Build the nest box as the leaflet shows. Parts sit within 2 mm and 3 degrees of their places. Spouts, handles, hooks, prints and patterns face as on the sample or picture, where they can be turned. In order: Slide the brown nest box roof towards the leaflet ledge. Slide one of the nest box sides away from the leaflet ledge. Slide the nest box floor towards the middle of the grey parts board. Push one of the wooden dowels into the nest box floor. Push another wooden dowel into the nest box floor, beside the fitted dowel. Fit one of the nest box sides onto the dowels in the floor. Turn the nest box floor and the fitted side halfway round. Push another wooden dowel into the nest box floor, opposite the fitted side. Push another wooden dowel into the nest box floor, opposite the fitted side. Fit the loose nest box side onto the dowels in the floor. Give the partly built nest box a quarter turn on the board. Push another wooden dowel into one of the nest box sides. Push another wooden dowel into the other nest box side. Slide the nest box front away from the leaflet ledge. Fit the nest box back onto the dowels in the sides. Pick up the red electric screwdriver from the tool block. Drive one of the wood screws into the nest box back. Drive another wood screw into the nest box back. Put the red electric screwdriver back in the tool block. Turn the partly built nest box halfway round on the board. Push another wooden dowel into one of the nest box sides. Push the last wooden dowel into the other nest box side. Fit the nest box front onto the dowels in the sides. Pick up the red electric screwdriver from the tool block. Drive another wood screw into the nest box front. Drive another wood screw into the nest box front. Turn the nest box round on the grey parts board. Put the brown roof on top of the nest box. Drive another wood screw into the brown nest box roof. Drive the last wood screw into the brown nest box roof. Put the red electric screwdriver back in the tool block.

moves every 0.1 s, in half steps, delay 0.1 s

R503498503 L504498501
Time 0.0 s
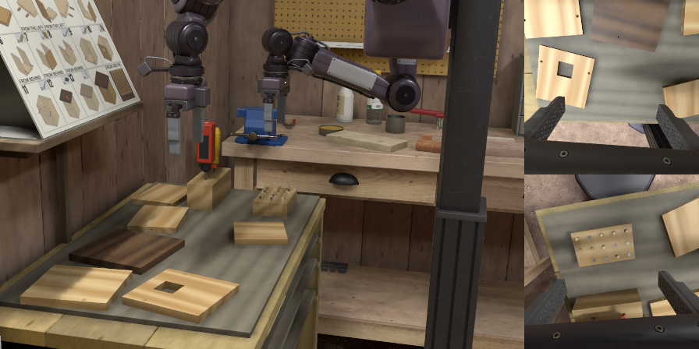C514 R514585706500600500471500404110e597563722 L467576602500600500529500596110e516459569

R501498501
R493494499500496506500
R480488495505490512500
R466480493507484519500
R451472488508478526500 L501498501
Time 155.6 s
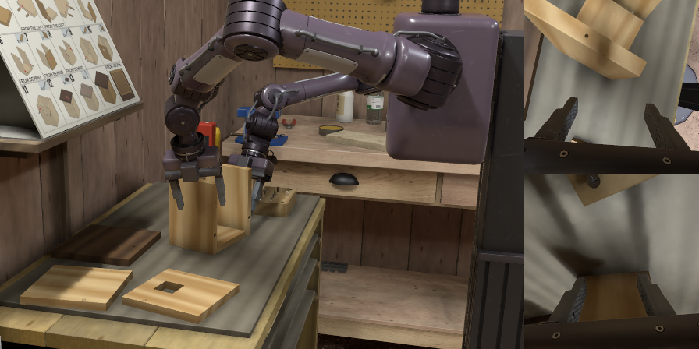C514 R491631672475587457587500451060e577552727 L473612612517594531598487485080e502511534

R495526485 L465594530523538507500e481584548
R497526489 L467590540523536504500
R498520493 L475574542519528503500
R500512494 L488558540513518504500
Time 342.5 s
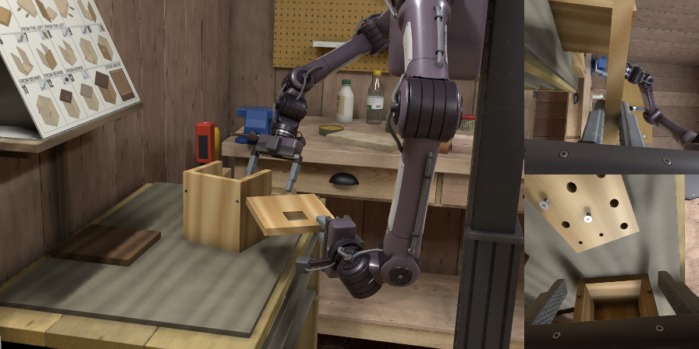C514 R509620687473586457585501448110e585528754 L536611599478489597503401489015e568540521

L502416564510530507500
L487422566508528510500
L471430568503526508500
L460436569500522508500
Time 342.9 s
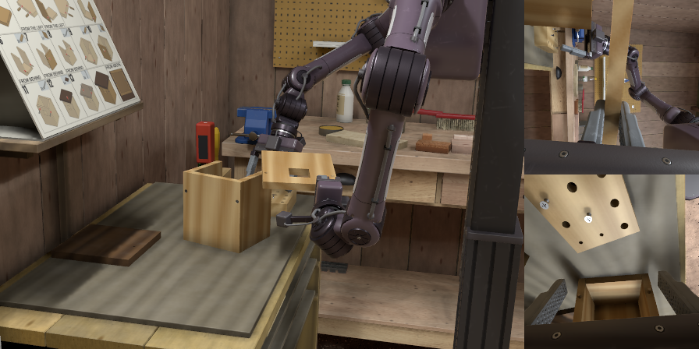C514 R509620687473586457585501448110e585528754 L536593613500483598504402483015e554529517

L451442569498520509500
L444448568496518507500
L437452567493516507500
L434456564490514508500
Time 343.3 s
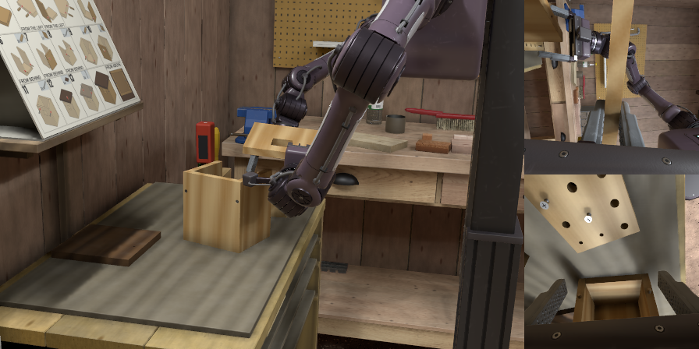C514 R509620687473586457585501448110e585528754 L522581629517488598507401486015e542524519

L433460563488514508500
L430462563486514509500
L427466561482512511500e440490540
L428468559479510511500e434482546
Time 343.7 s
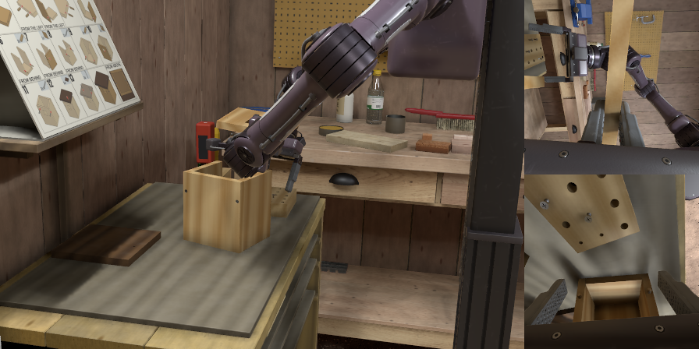C514 R509620687473586457585501448110e585528754 L508574641527499596511401496015e534523524

L429472558474512511500
L431476556468512514500
L439482550464512519500
L453490541460512521500
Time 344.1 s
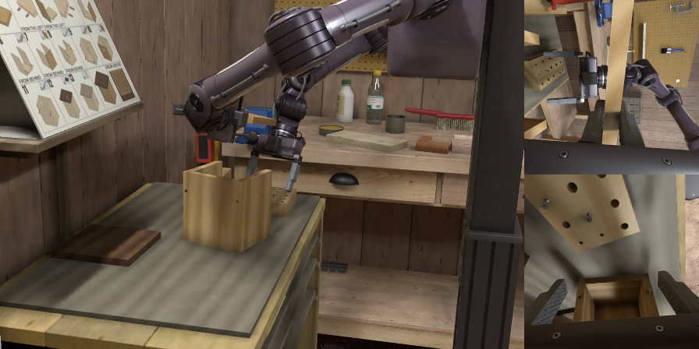C514 R509620687473586457585501448110e585528754 L491569655536528589523405520015e516514538

L470498530457510524500
L488508522457508524500
L506518514457506524500
L518524510457504524500e469456553
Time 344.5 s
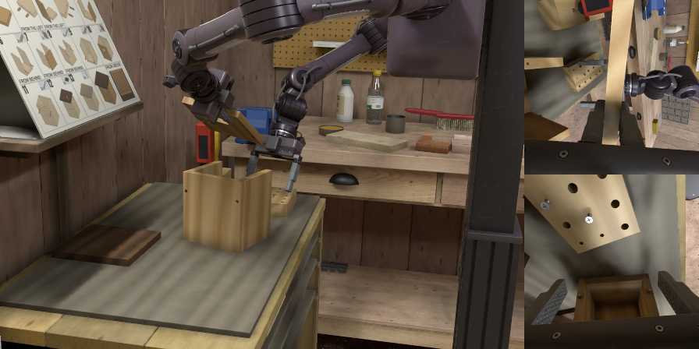C514 R509620687473586457585501448110e585528754 L487570660534558574538420545015e508506547

L526532507457504524500e473458557
L536538505456502522500
L543544506456500522500
L547548507459498522500
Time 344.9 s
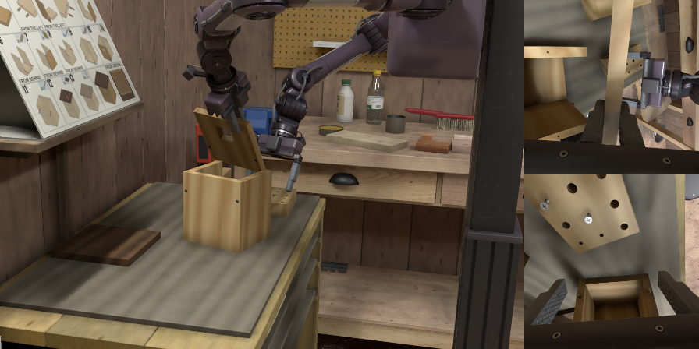C514 R510620687473586457585501448110e585527754 L493578662522585548551448568015e503497559

L553552510457496521500
Re494502497 L554554511456496519500e492494619
L550556510460494518500e499502623
Re494498500 L543556506465494515500
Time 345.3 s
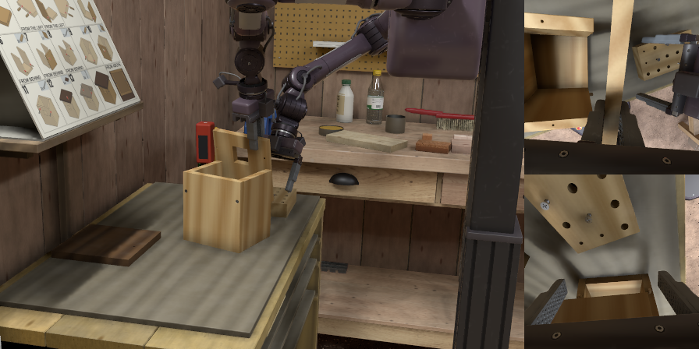C514 R510620687473586457585501448110e585528754 L505592665505599513554486583015e500495587

L528550496477496511500
L511540488489498506500
R503498494500500500500 L500530482496498502500
L496518486
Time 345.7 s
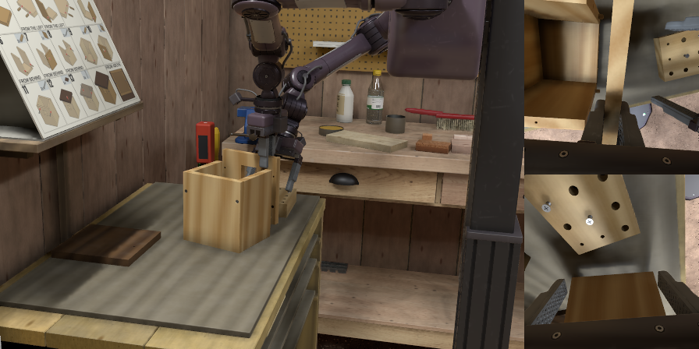C514 R510620688473586457585501448110e585527754 L508602664500600501553499585015e502498597

hold
L501500499
hold
hold
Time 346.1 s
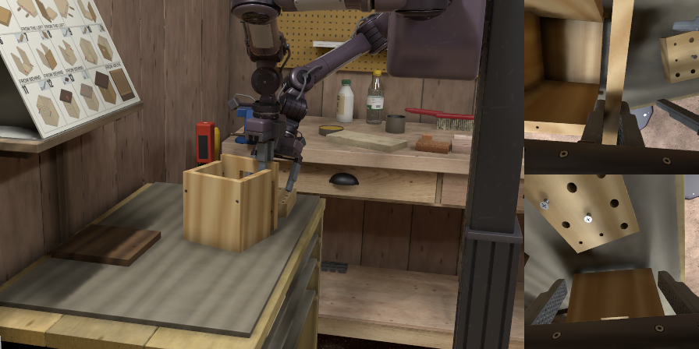C514 R510620687473586457585500448110e585527754 L508604663500600501552499585015e502500597

L503496497
hold
L501498496
L501500496
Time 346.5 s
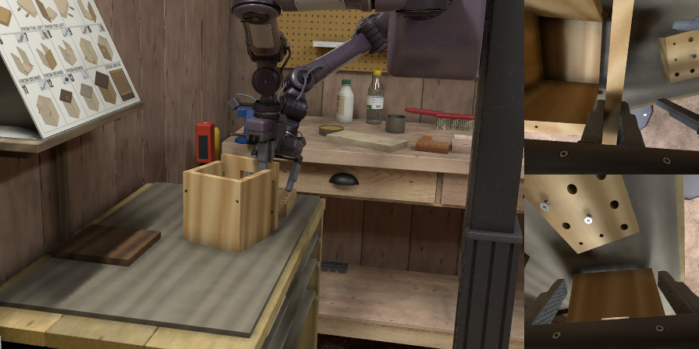C514 R510620687473586457585500448110e585527754 L508603663500600501552499585015e502500597

L501502496
L500506494
L498508493
L498506493
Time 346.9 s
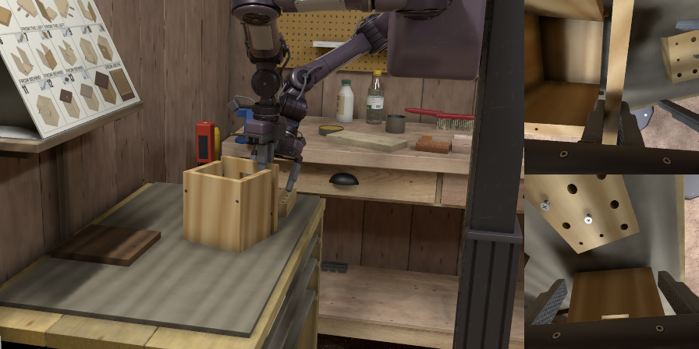C514 R510620687473586457585500448110e585527754 L507605663500600501552499585015e502501597

L498502493
L498502493
L500500494500500503500
L500500494
